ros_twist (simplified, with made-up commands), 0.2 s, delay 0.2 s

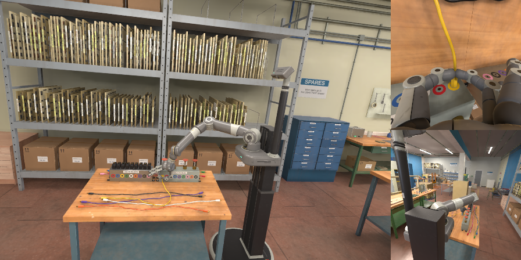R 765 -100 57, 37 -6 -93, 93 -2 37, 0, tips 0 -13 159, 30 115 165, 0 8 162, -30 115 165. Base. Camera 826 1590 925, -18 -95 -24, -98 16 8

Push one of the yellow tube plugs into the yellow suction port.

twist: {linear: {x: 0.000, y: 0.003, z: 0.000}, angular: {x: 0.00, y: 0.00, z: 0.00}}
gripper: {position: 0.000}
thumb: {thumb_x: 0.000, thumb_y: 0.009, thumb_z: -0.005}
index: {index_x: 0.000, index_y: -0.016, index_z: 0.011}
middle: {middle_x: 0.000, middle_y: -0.005, middle_z: -0.005}
ring: {ring_x: 0.000, ring_y: -0.016, ring_z: 0.011}
cmd_vel: {linear: {x: 0.000, y: 0.000}, angular: {z: 0.00}}
